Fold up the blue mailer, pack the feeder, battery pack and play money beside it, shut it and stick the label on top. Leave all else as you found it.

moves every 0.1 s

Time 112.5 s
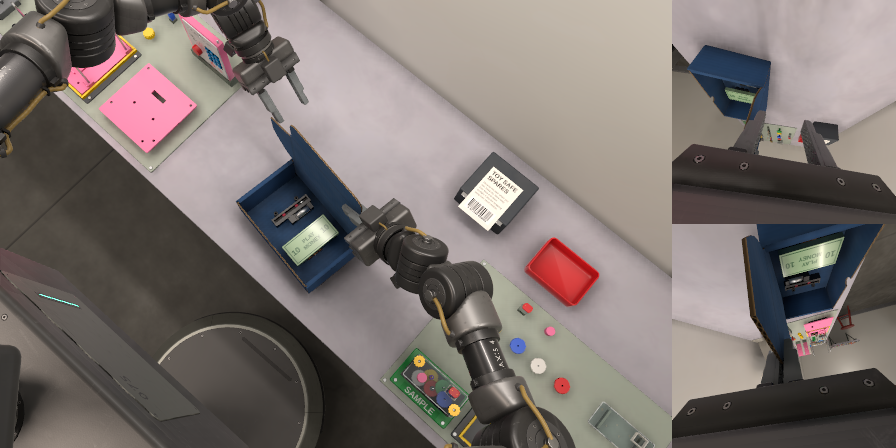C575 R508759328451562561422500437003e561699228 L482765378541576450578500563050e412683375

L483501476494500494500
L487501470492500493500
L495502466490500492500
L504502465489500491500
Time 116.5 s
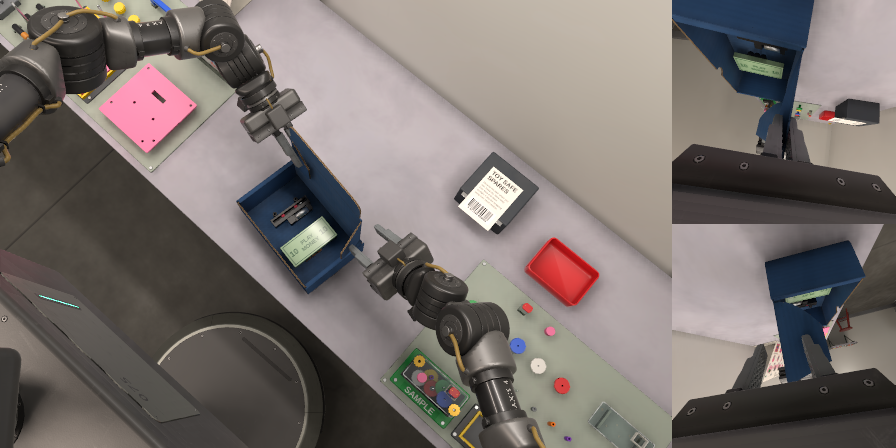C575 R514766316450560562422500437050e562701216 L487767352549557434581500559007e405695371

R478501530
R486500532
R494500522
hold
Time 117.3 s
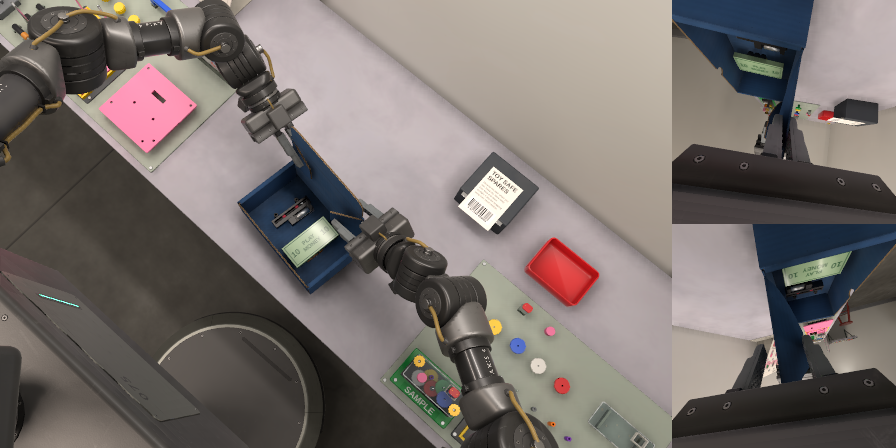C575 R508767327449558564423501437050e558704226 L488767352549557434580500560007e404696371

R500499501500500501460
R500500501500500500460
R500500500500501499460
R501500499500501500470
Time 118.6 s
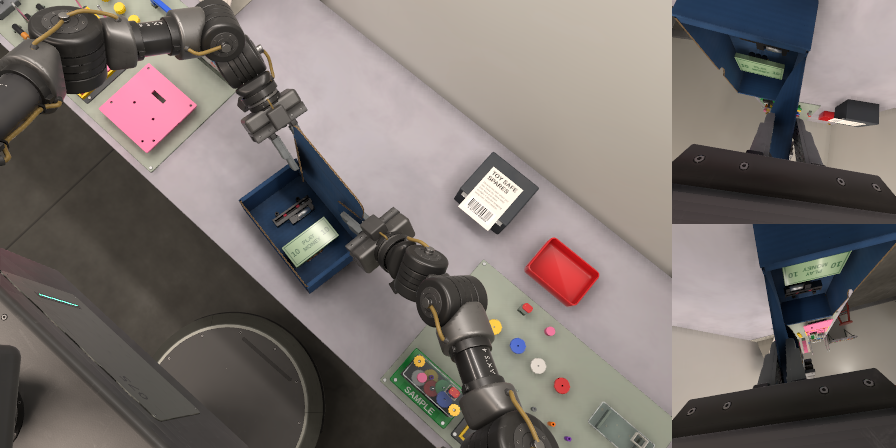C575 R508767328449557564422500437008e558704226 L488767352549557434580500560034e405695371

hold
hold
hold
hold
L495494506502499501500
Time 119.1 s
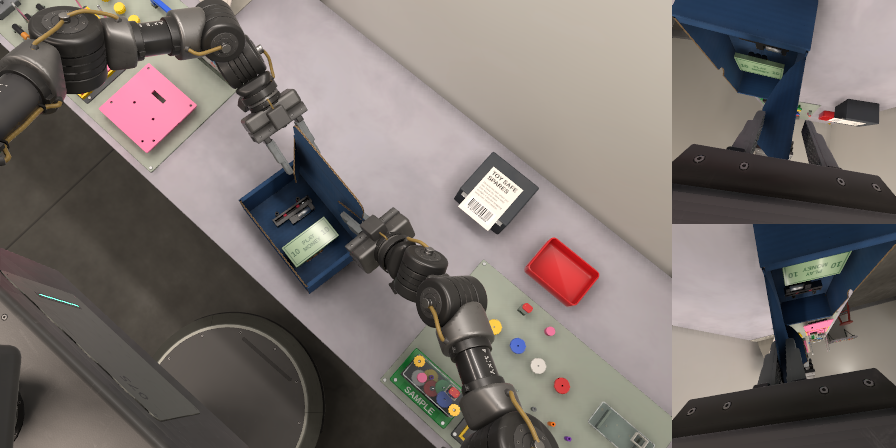C575 R508767328449557564422500437008e558704226 L488767352549557434580500559053e405696371

L485484518504498503500
L478473531506497504500
L477465537507497505500
L490462535508498507500
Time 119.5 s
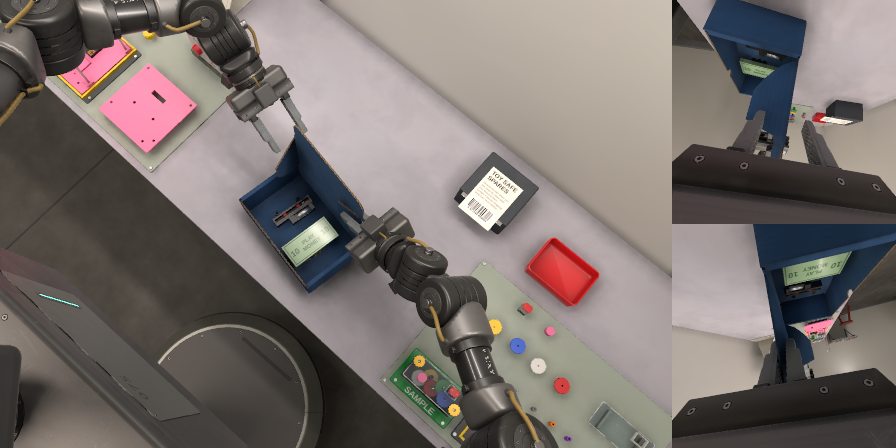C575 R508767328449557564422501437008e558704226 L481757363548564440578499562053e396688376

L513462528509499509500
L534466513510500509500
L545473495508500509500
L545482477506500508500
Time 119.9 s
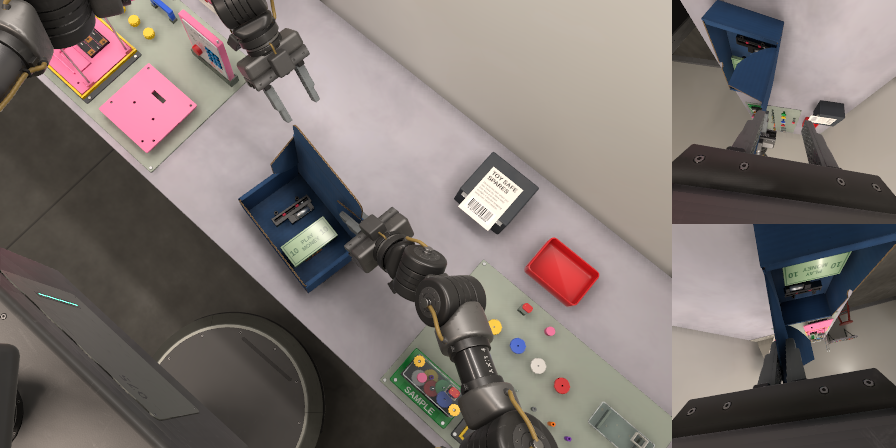C575 R508767328448557564422500437008e558704226 L491744369541576449578501563053e408676378

L541489463503500506500e539490491
L537493456501501504500e534496488
L536494454500500504500
L531494456500500504500
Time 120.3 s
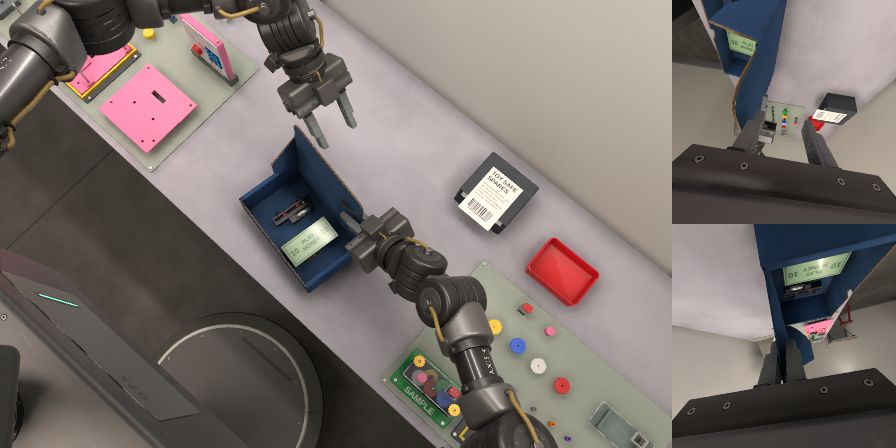C575 R508767328449557564422501437008e558704226 L506740353534580452578505563053e423673373

L521494460500500503500
L505498467498500505500
L488504474493500509500
L479513479489500513500e510500496
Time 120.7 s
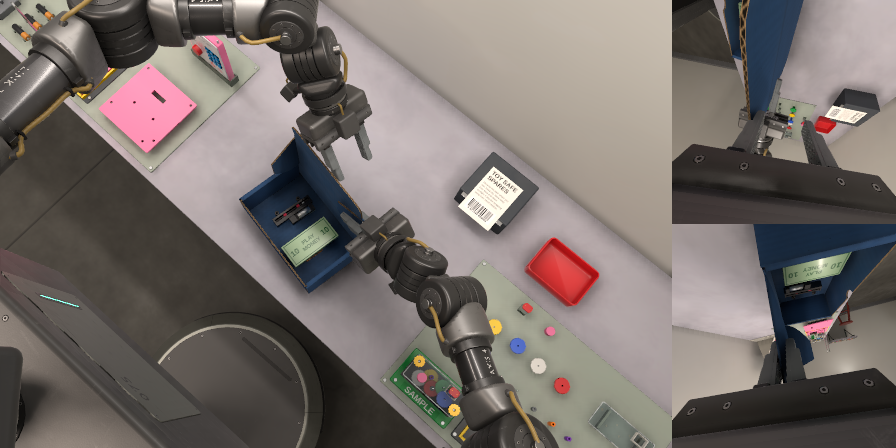C575 R508767327449557564423501437008e558704226 L509740339528581449577513563052e430675369

L478521481486500515500e513500493
L481528483486501516500e522502486
L486534486486501517500e532503476
L491535490488500516500e541504468
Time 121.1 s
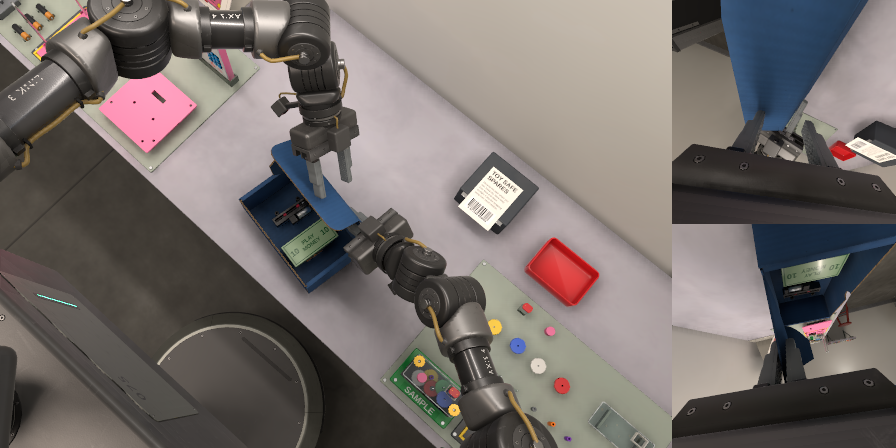C575 R508767327448558563423501436008e558704226 L501749332510574434571541557053e438674364

L495534494489499514500e545508459
R501500501501501499500 L497527496493500508500e531511467
R498500499504501496500 L494517496500500500500
R496500497507502493500 L491510494506500494500
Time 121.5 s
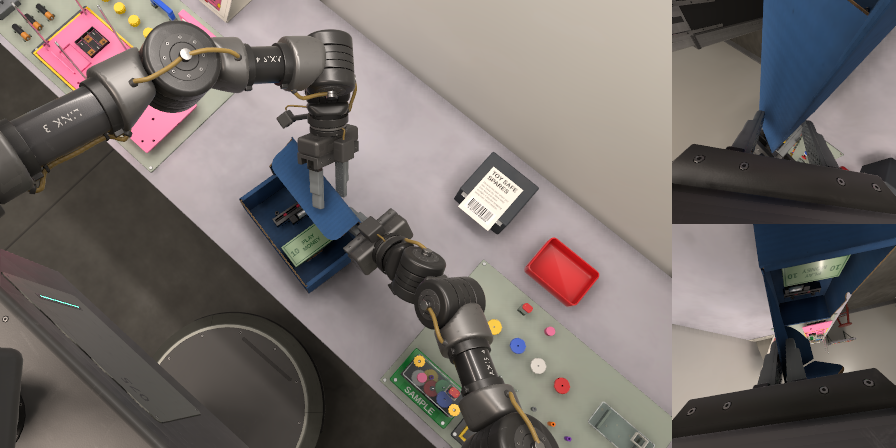C575 R507767327449558564423504436008e558704226 L500758330501568427565555553053e449677353

R494501496509502490500 L488506493509500490497
R492502495511501488500 L486507492511500487496
R491503493513501486500 L485508491513500485509
R491504492513501485500 L485509489513500484500
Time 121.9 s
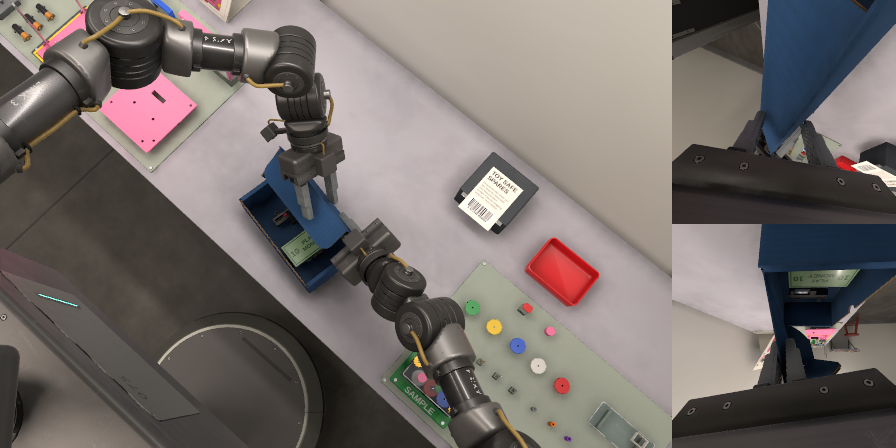C575 R504768324460556573426526439008e556709219 L495760327514577438573535559051e428684367

R491505491513501485500 L485511489513500484500
R490506492513500485500e489515484 L486512489513500484500
R490506492513500485500e487516485 L486513490513501484500
R490507492513500486500e484518486 L487514490513501484500
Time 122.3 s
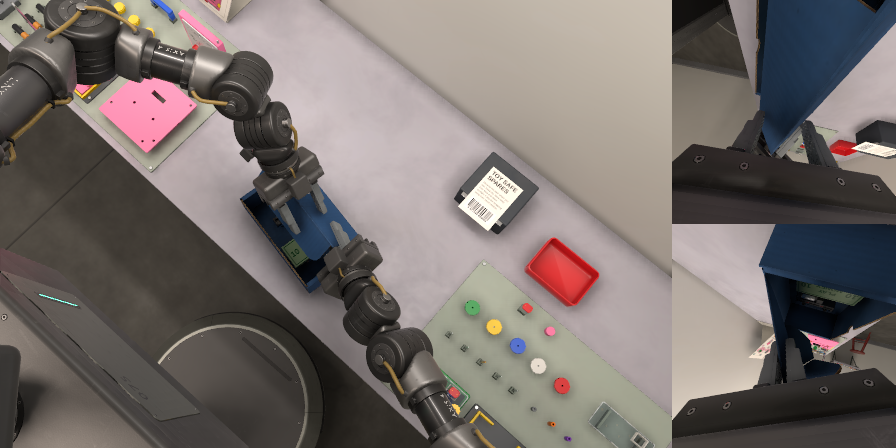C575 R500770321472549582434553446008e551715213 L490764323532582452577507563053e411690372

R491508493513500486500e482520486 L488515491513500484500
R491509493514500485500e480520488 L488516492513500484500
R492510494514500485500 L490517492513500484500
R492511494514500485500 L491519493514500484500
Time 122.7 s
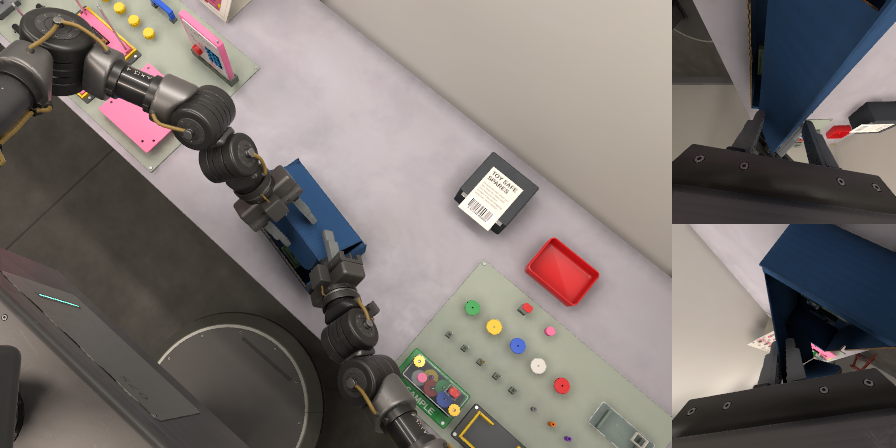C575 R497774318482539590449575458008e544723208 L486770319550580466576478561053e397699371

R493511495513500485500 L492519494514500484500
R493512495513500485500 L493520495513500484500
R494511496512500487500 L494518496512500485500
R495507497508500492500 L496512498508500491500
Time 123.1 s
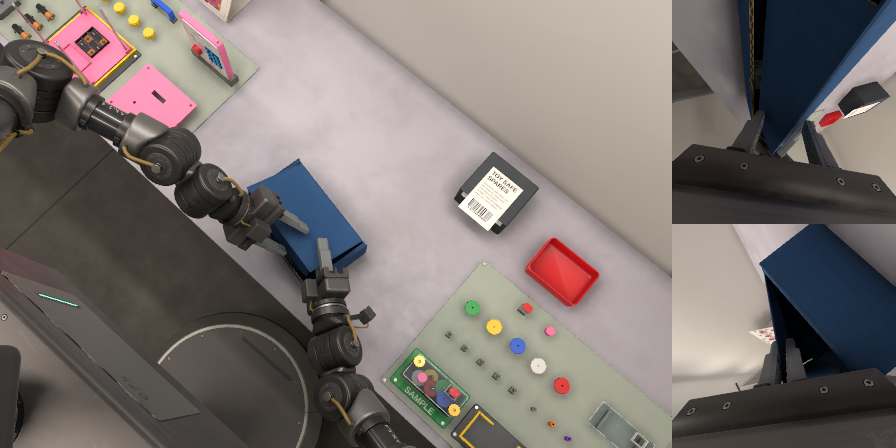C575 R495778316488526596467590472008e535730206 L483777317567572480568452555053e384710364

hold
hold
R500500501501500501512
hold
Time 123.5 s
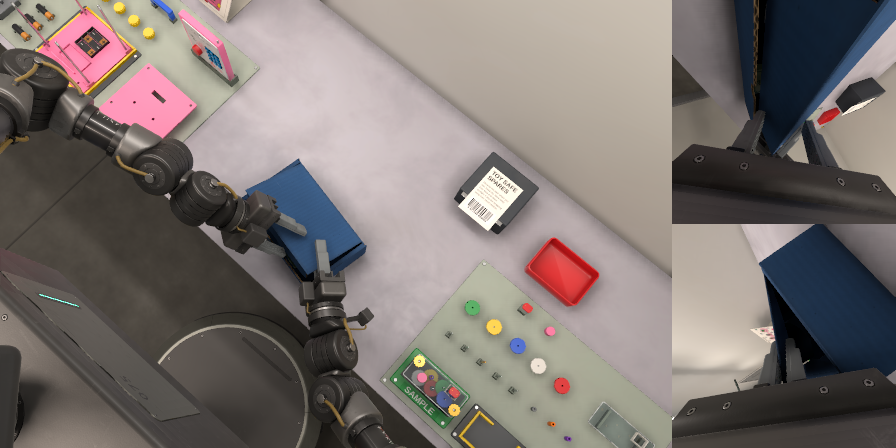C575 R494779316490524597469592474008e533731206 L482778317568571482567449554053e382711363

L500501501
hold
hold
R502497488
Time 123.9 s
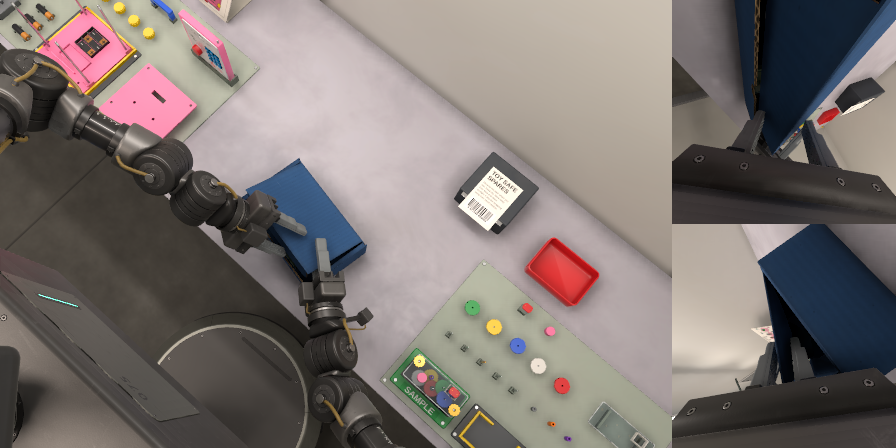C575 R494779316489523597469592475020e533731206 L482778317569570482567449554053e382711363

R504492469
R513489461
R523486469
R536486490e526479488 L499501498497500503500
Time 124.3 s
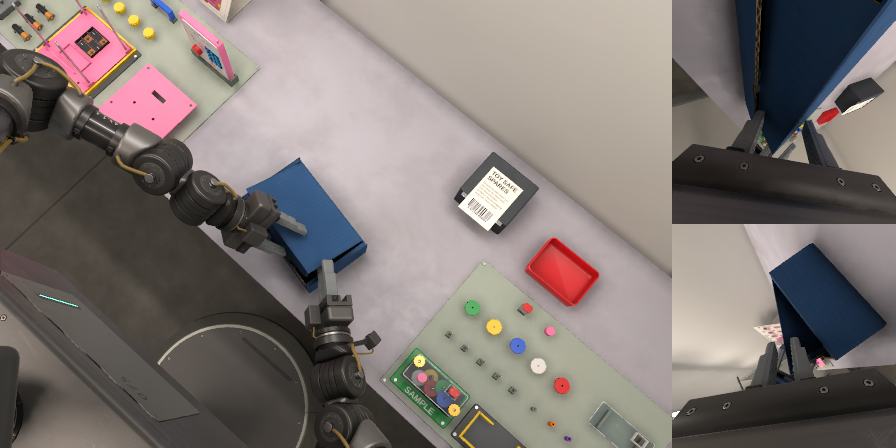C575 R499775304490523597469592475020e538726195 L482778317569570482567449554053e382711363

R544488511e527479504 L497501497492500509500
R547490523498502499500 L496501497489500513500
R543492523493506497500 L495502497488500515500
R537493520489511496500 L494504495487500516500
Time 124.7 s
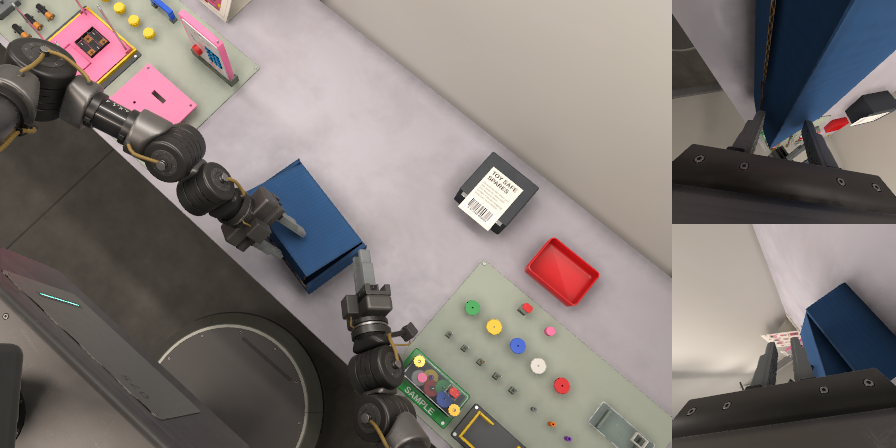C575 R516771310493527596469591472020e548719197 L481779316558577473573466559052e388707366

R533492517487513494500 L494506495487500516500
R531493516487514495500 L495510496488500516500
R532493517486514496500 L496515497488500515500
R532494518485515497500 L497516498490500512500
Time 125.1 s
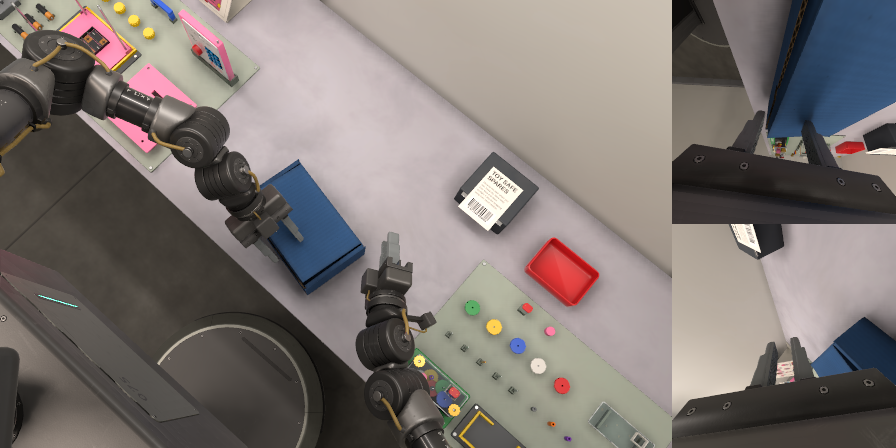C575 R530768316513544589469587462020e551716202 L479782314541582459577493563052e397705367

R532493518485515497500e509489528 L499513499
R531493517485514498500 L499507500
R531493516485514498500
R531493517485514499500
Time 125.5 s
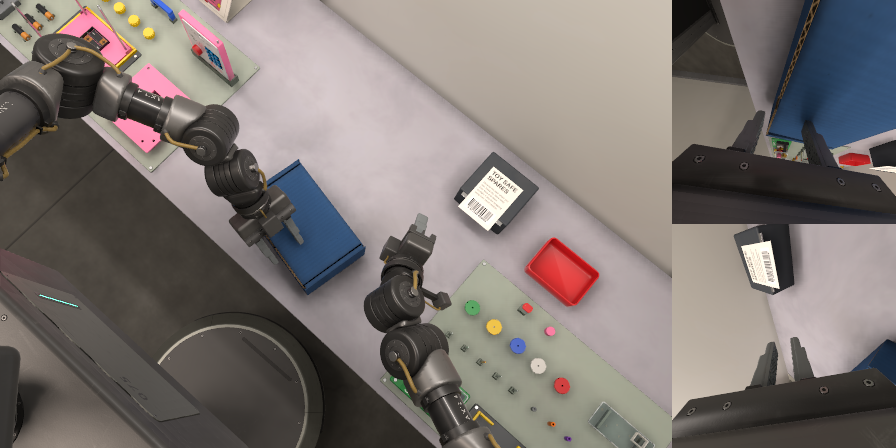C575 R543765323531560574462579451020e555711214 L479785314537582455578500563052e400706366

R532494517485514500500
R533493517485514501500
R531493516485514502500
R523495512488511502500
